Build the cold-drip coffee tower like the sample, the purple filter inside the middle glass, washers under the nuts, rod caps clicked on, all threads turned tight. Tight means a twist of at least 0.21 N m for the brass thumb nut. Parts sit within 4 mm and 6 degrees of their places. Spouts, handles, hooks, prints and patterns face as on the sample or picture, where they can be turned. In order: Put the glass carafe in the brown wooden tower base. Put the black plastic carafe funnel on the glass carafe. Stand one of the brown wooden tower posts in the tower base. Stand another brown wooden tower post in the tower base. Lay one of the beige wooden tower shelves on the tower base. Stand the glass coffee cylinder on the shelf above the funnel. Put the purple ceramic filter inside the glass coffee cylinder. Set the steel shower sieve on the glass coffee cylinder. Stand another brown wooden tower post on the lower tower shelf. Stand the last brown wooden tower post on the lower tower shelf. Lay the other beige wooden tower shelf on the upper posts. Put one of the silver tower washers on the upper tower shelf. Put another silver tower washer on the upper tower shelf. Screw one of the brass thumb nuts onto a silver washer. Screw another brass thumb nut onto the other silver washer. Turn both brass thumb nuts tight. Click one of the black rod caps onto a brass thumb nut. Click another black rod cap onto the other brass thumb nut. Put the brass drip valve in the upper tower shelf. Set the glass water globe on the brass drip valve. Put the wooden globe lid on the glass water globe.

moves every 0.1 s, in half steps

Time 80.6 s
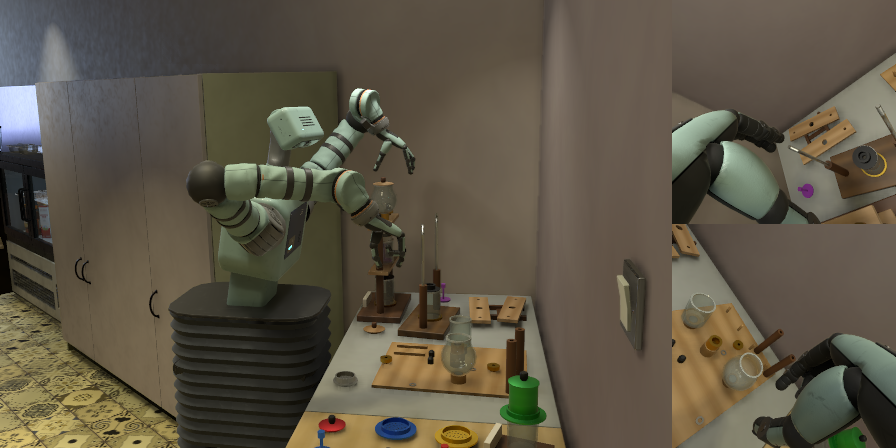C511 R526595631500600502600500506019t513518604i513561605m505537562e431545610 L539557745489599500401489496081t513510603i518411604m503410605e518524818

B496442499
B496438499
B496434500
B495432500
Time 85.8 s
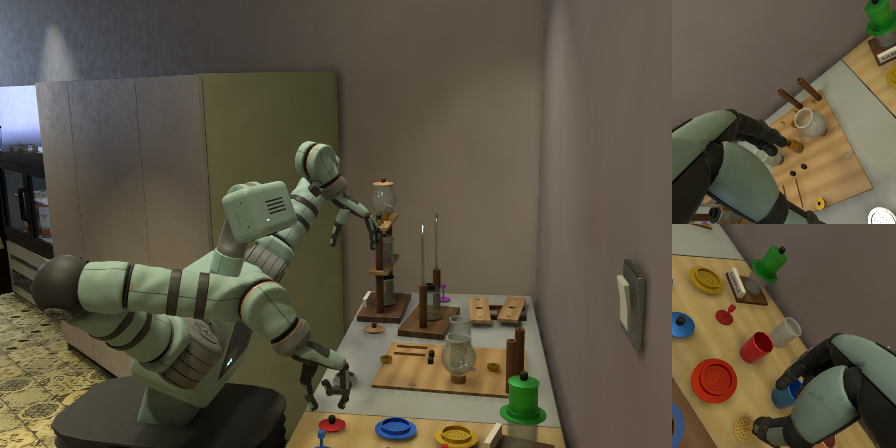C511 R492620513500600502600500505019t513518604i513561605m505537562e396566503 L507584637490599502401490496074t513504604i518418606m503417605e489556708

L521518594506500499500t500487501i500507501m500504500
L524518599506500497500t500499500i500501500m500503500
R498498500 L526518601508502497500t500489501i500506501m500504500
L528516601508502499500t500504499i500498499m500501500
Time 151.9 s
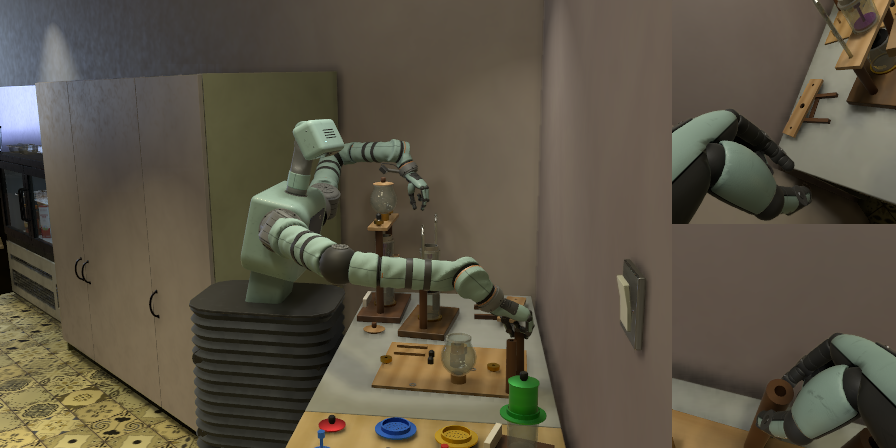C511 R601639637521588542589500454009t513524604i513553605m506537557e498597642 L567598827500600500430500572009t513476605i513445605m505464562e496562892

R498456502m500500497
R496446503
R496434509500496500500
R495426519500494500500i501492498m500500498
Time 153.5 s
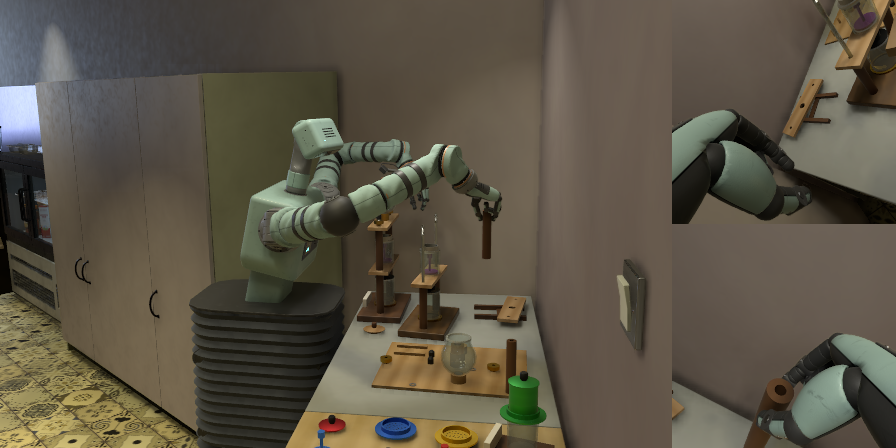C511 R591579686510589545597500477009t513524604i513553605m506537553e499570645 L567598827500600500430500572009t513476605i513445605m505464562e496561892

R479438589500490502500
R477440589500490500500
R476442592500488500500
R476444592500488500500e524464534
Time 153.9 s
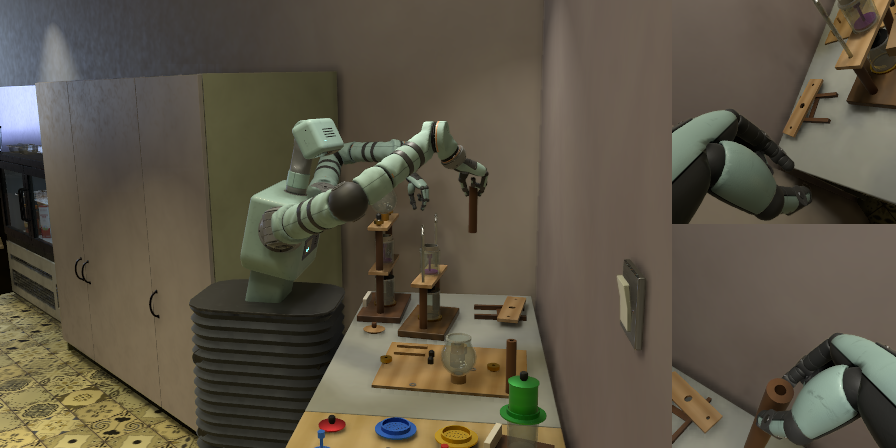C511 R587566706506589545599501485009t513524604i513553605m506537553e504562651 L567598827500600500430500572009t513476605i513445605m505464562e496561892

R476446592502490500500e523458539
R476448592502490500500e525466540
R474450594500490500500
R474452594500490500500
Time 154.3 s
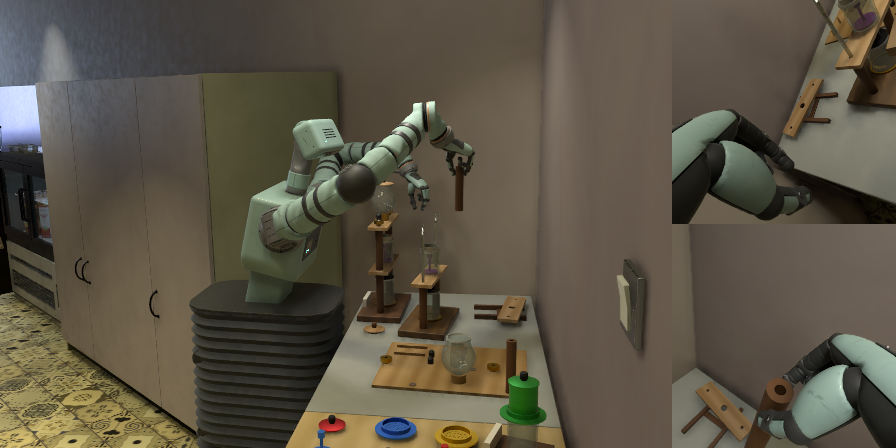C511 R581556726503589546600501492009t513524604i513553605m506537553e509554660 L567598827500600500430500572009t513476605i513445605m505464562e496562892

R472458594500490500500
R471462597502488500500
R470470595502488500500
R471480587500490500500
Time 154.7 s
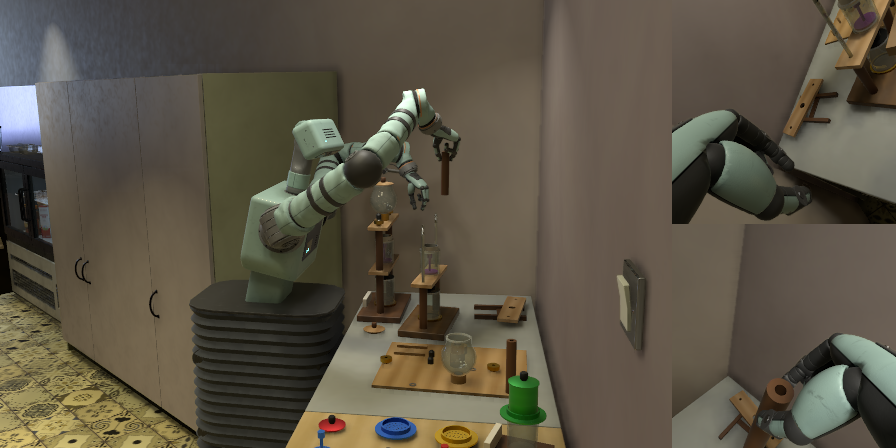C511 R575549748499589546600501501009t513524604i513553605m506537553e514547672 L567598827500600500430500572009t513476605i513445605m505464562e496562892

R476494569500494500500
R481508550502494500500
R485524531
R491534516502496500500
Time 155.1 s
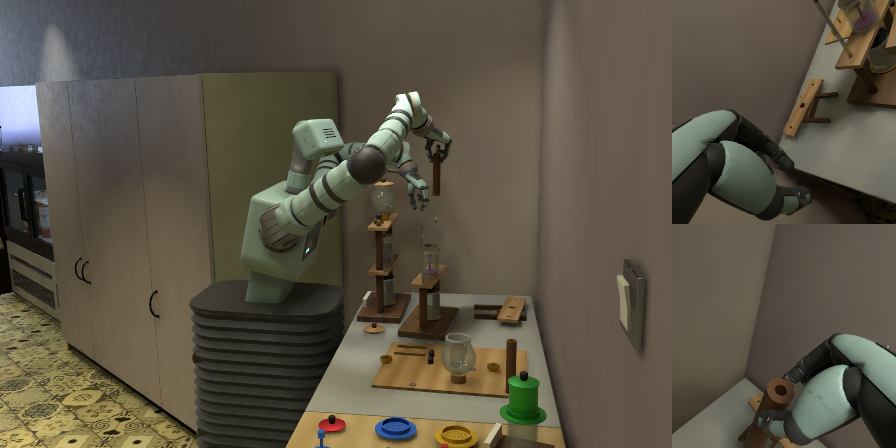C511 R572553758497589546600501504009t513524604i513553605m506537553e516545677 L567598827500600500430500572009t513476605i513445605m505464562e496562892

R495534505
R496530499
R496518499
R498504498
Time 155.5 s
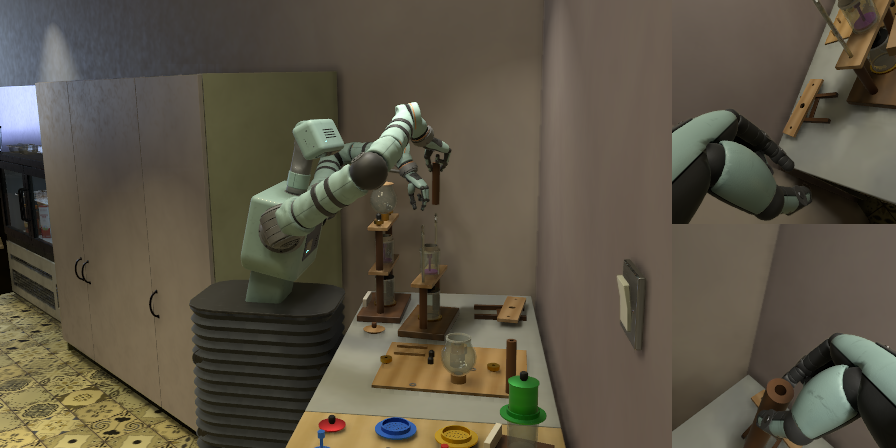C511 R571558759497589546600501505009t513524604i513553605m506537553e517548675 L567598827500600500430500572009t513476605i513445605m505464562e496562892

hold
hold
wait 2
R497498496
R497498494
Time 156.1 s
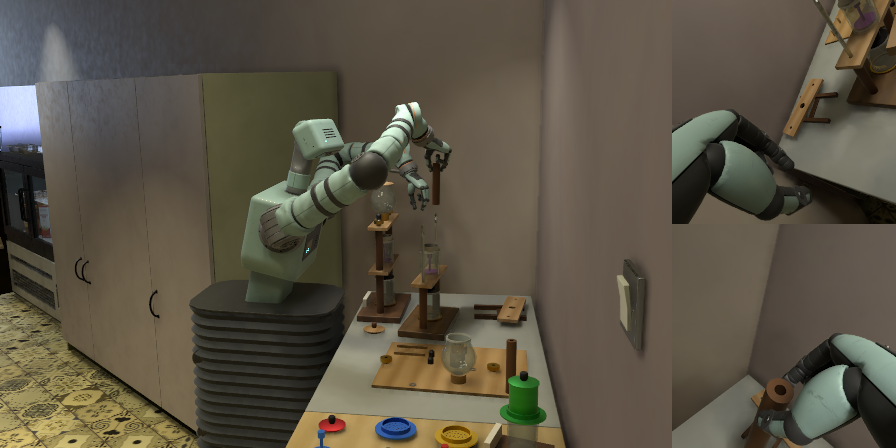C511 R572558758497589546600501505009t513524604i513553605m506537553e517548675 L567598827500600500430500572009t513476605i513445605m505464562e496562892

hold
hold
hold
R495508497
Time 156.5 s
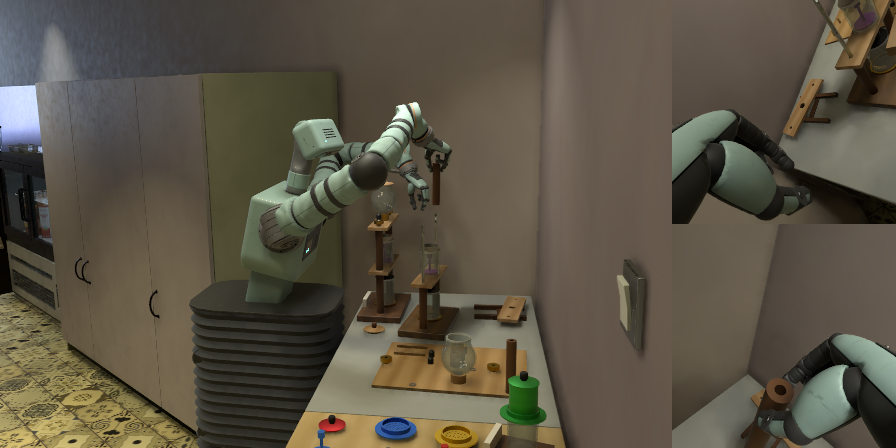C511 R572558758497589546600501505009t513524604i513553605m506537553e517548675 L567598827500600500430500572009t513476605i513445605m505464562e496562892

R495518497
R495520497
R497518496
R498512498
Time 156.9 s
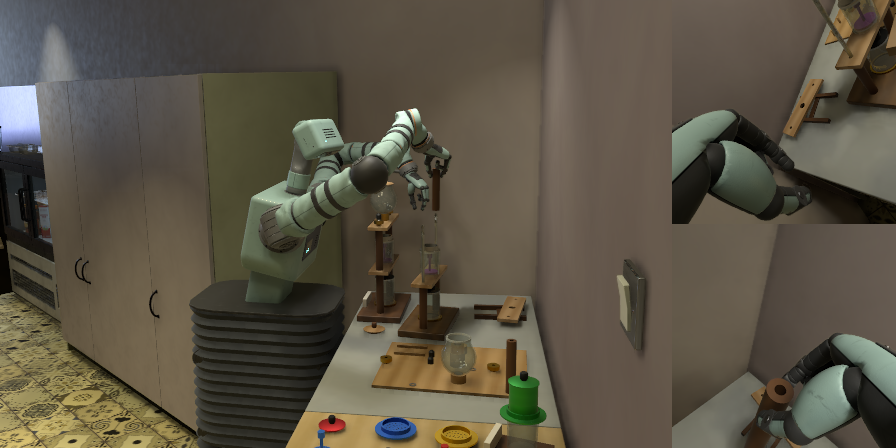C511 R571563758497589546600501505009t513524604i513553605m506537553e517551673 L567598827500600500430500572009t513476605i513445605m505464562e496562892

R498506498
hold
hold
hold
hold
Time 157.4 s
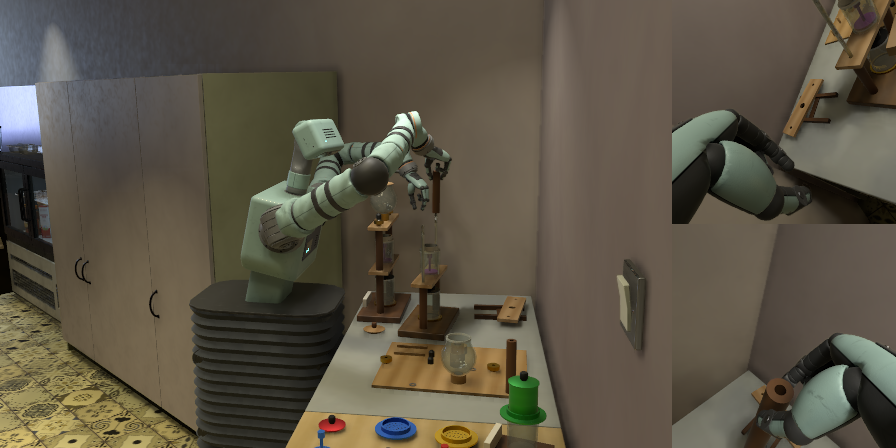C511 R571564758497589546600501505009t513524604i513553605m506537553e518551673 L567598827500600500430500572009t513476605i513445605m505464562e496562892

hold
R496498499
hold
R498500498
R498502498
R496506499
R496506499
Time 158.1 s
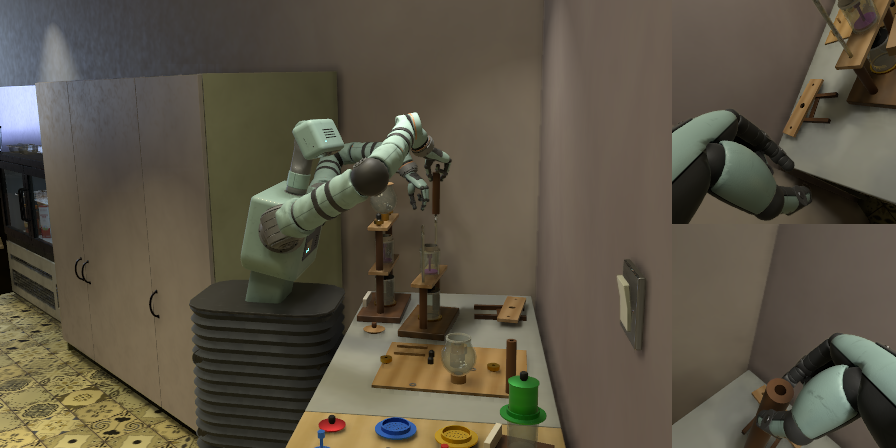C511 R571566758497589546600501505009t513524604i513553605m506537553e518552673 L567598827500600500430500572009t513476605i513445605m505464562e496562892

R498502498
hold
hold
hold
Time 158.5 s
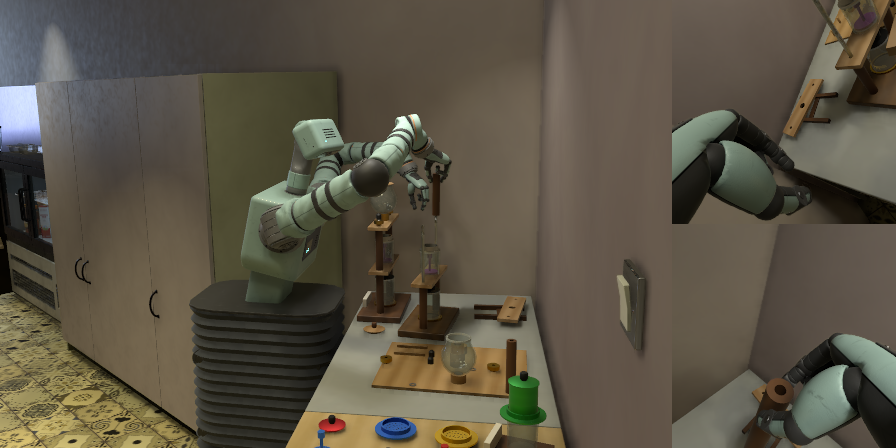C511 R571566758497589546600501505009t513524604i513553605m506537553e518552673 L567598827500600500430500572009t513476605i513445605m505464562e496562892

R496510499
R496524499
R498532498
R498538498
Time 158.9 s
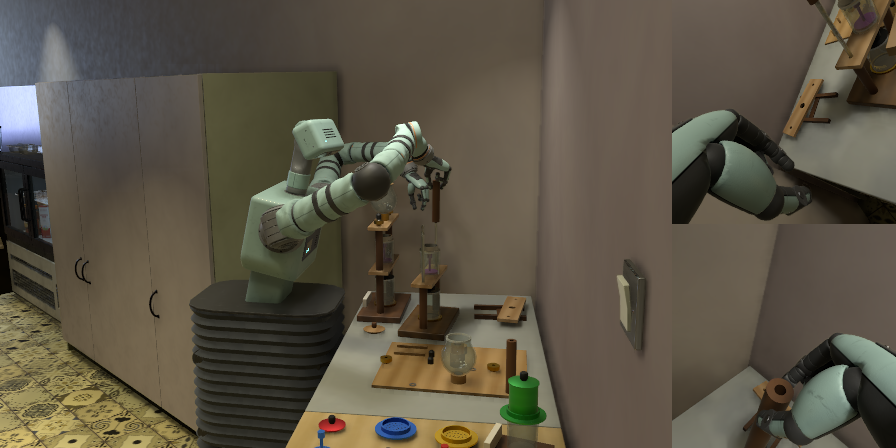C511 R571572758497589546600501505009t513524604i513553605m506537553e518554671 L567598827500600500430500572009t513476605i513445605m505464562e496562892

R498552498
R498564498
R496572499
R496574499
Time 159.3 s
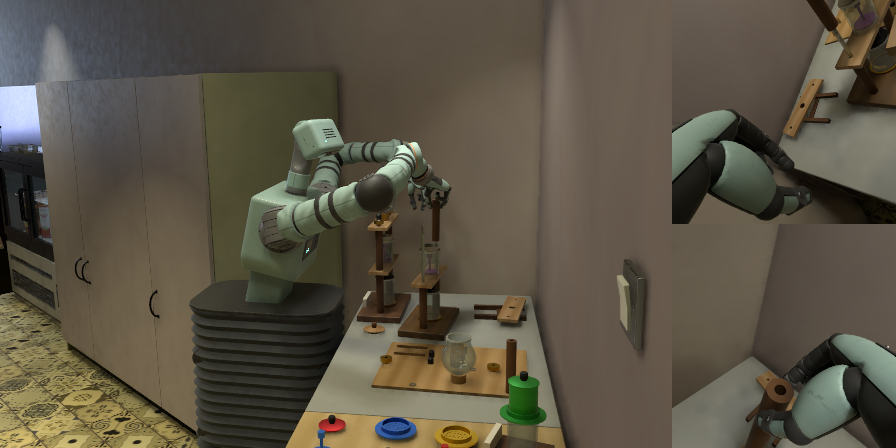C511 R571587758497589546600501505009t513524604i513553605m506537553e520561669 L567598827500600500430500572009t513476605i513445605m505464562e496562892

R498572498
R498568498
R498556498
R497542496
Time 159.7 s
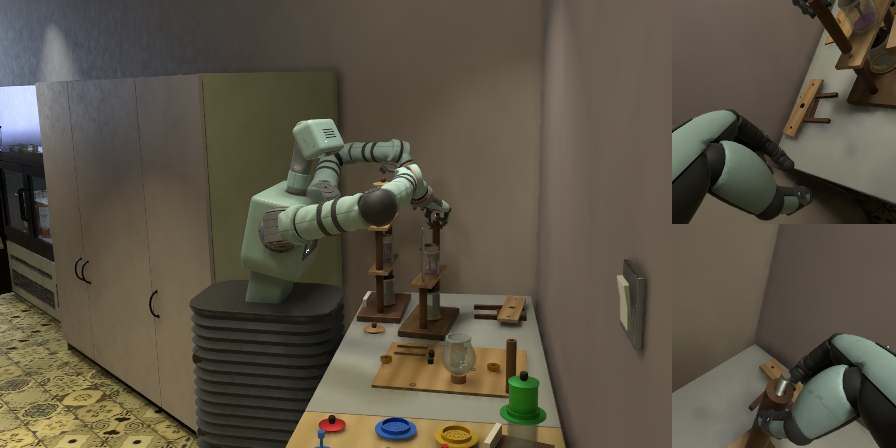C511 R571602758497589546600501505009t513524604i513553605m506537553e522569667 L567598827500600500430500572009t513476605i513445605m505464562e496562892

R497528496
R496516499
R498506498
R498500498
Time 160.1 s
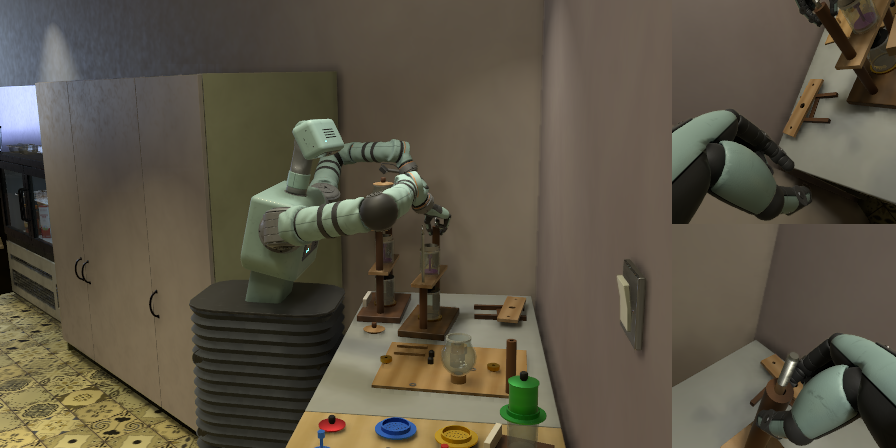C511 R571605758497589546600501505009t513524604i513552605m506537553e522572666 L567598827501600500430500572009t513476605i513445605m505464562e496562892

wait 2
R498496498t500506499i501494499m500501499
Rt500502500i500498500m500500499
R498496498t500499500i500501500m500499500
R497492496t500499500m500499501
R498480490t500498500i500502500m500500501
R499466482t500498500i500502500
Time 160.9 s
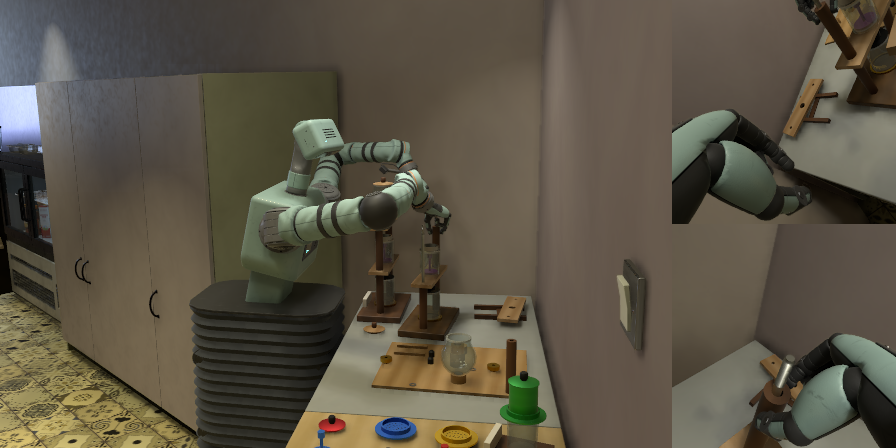C511 R571604758497589546600501505011t513522605i513554606m506537553e522571666 L567598827500600500430500572009t513476605i513445605m505464562e496562892

R499454474t500495500i500507500m500500501
R498448468500502500500i500507500m500500505
R501452461500504500500m500499506
R507460450500506500500m499500505
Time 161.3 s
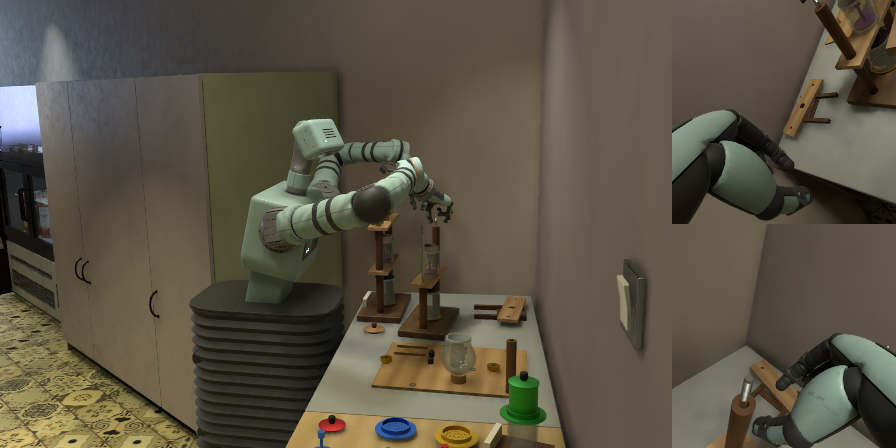C511 R572594750497589546600501504019t513518605i513561606m506536558e517566662 L567598827500600500430500572009t513476605i513445605m505464562e496562892

R512474429500508500500m499500504
R517488412500510500500
R518500399500512500500
R520510395500512500500m500500501
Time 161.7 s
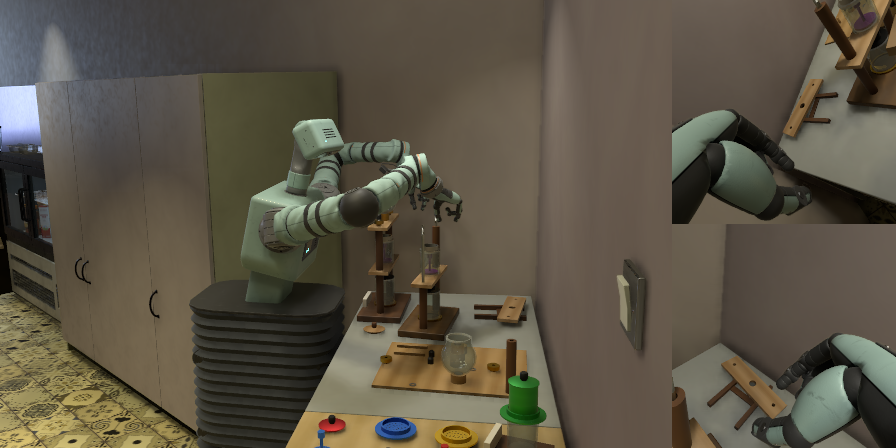C511 R576591732501588547600501496020t513517605i513562606m505536561e509567653 L567598827500600500430500572009t513476605i513445605m505464562e496562892

R519518393500512500500
R519520393498512498500
R518522395498512498500
R516524396500512500500
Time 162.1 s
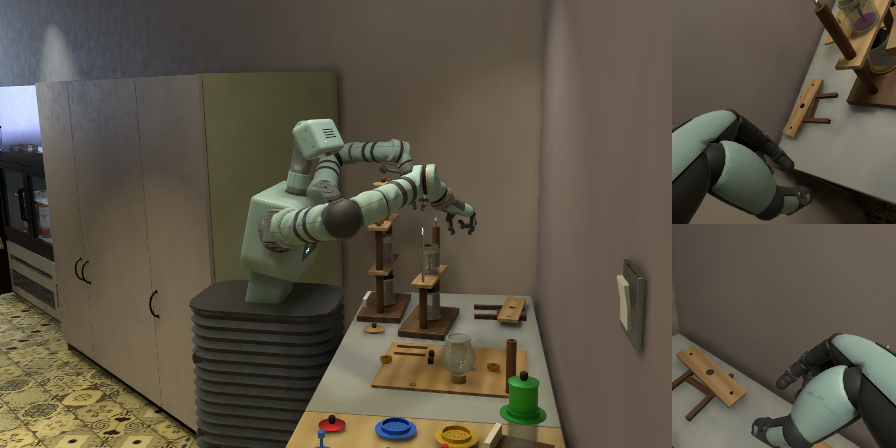C511 R581596709505589546599500488020t513517605i513562606m505536562e499572645 L567598827500600500430500572009t513476605i513445605m505464562e496562892

R516524396500512500500
R516522396500512500500
R515522394500512500500
R514522396500512500500
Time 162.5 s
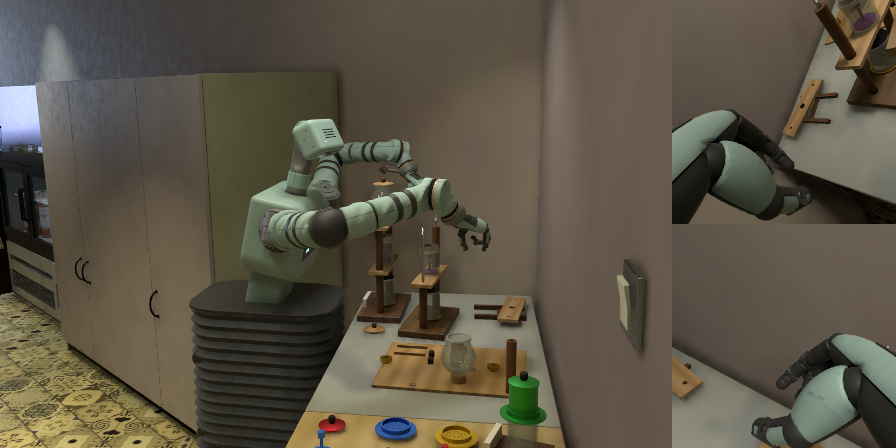C511 R585601689509588546598501480020t513517605i513562606m505536562e492576640 L567598827501600500430500572009t513476605i513445605m505464562e496562892

R512522394498512498500e482508491
R510522395498512498500
R510522395500512500500
R510522395500512500500
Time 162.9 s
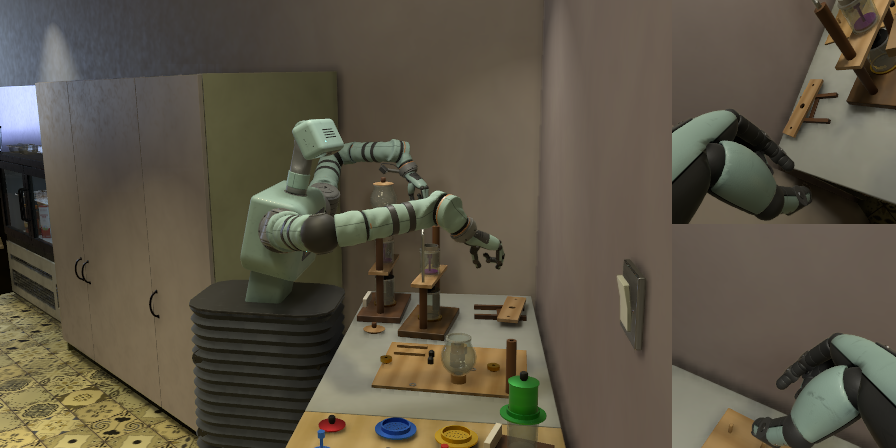C511 R589607663513588545596501471020t513517605i513562606m505536562e488578638 L567598827501600500430500572009t513476605i513445605m505464562e496561892

R507522393498512498500
R506522395498512498500
R504526396498510500500
R502528398500510500500
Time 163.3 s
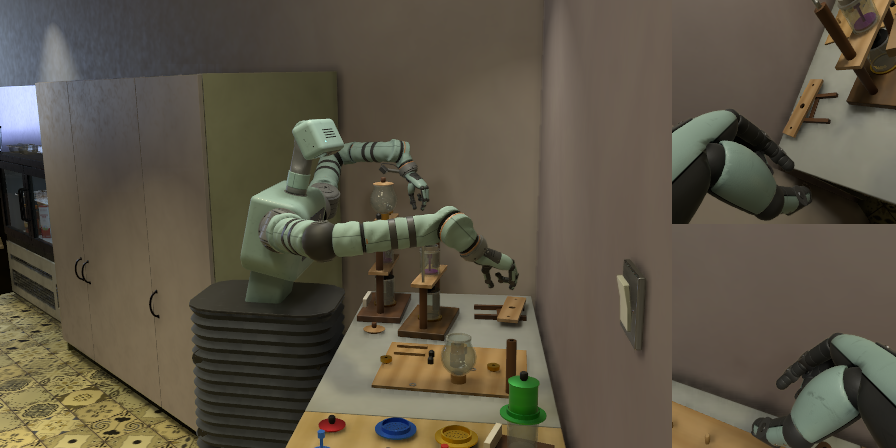C511 R591613639517588544593501463020t513517605i513562606m505536562e489583638 L567598827501600500430500572009t513476605i513445605m505464562e496561892

R500532409500512498500
R498540421498510498500
R498544445498508500500
R498546466500508500500
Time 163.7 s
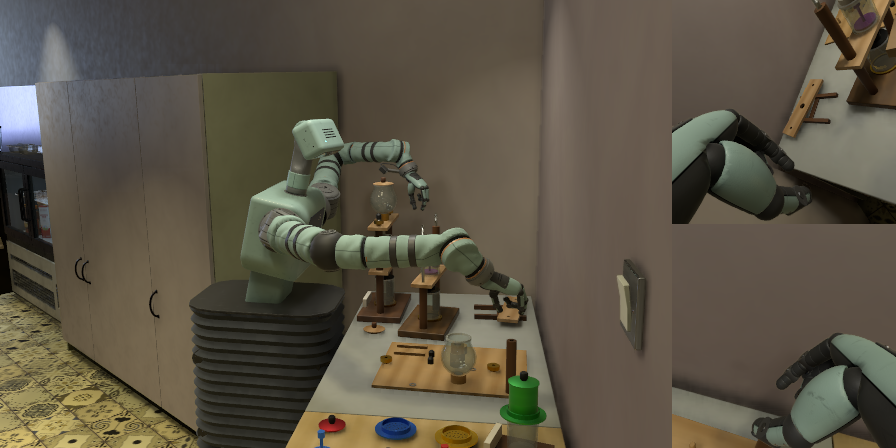C511 R592622621520588543590500457020t513517605i513562606m505536562e493588639 L567598827501600500430500572009t513476605i513445605m505464562e496561892

R497542484
R499532496
R498518500498502500500
hold
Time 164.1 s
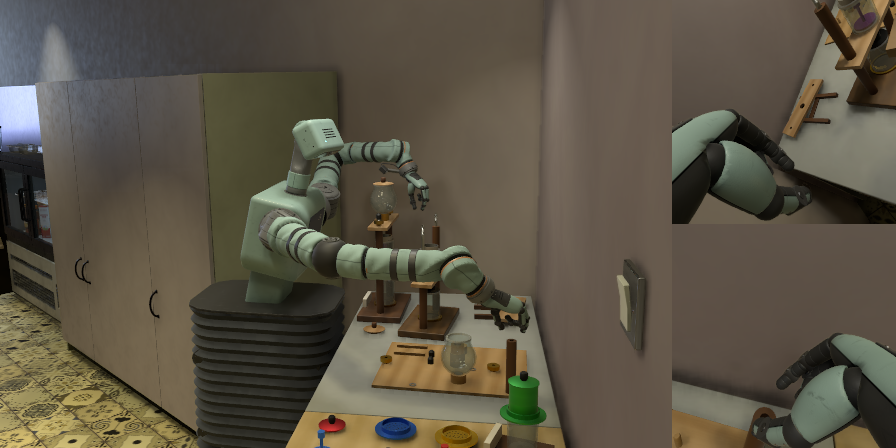C511 R592630619521588542589500454020t513517605i513562606m505536562e494592640 L567598827500600500430500572009t513476605i513445605m505464562e496561892

hold
hold
hold
R498496502
R499496504
